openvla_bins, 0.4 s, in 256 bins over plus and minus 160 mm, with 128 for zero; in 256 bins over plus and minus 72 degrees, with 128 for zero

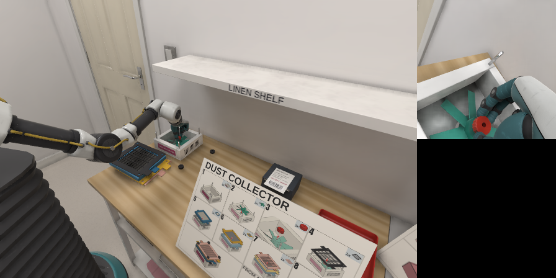R -156 -10 1076, 1 84 55, 14 -54 83, 18, tips 15 32 123, 24 64 125, 6 65 125, -10 40 63, -21 39 57. Base. Camera 647, -1 -83 -55

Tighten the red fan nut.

127 128 128 128 186 166 6 129 134 125 128 125 127 128 126 127 128 128 125 128 128 125 128 128 128
